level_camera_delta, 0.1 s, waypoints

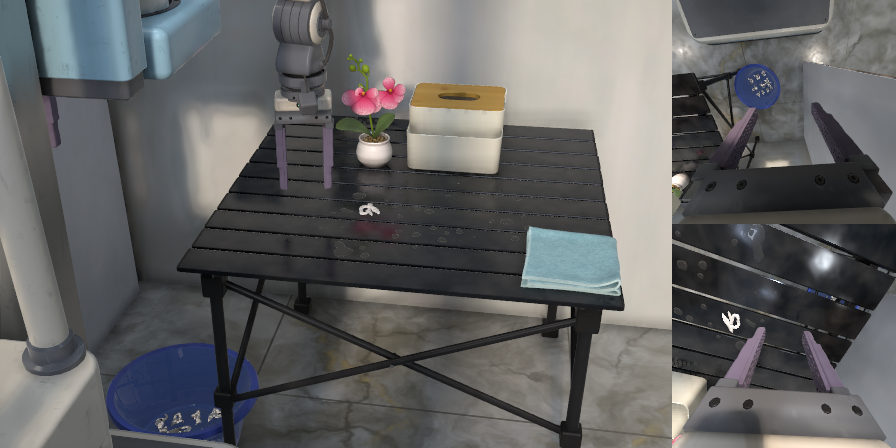R -54 566 1203, 0 100 0, -100 0 -3, 55. L -446 464 1144, 0 100 0, -98 0 19, 80. Camera 1063, -1 47 88, 100 1 0

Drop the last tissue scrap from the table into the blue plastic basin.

R548502501500505500500 L500500500
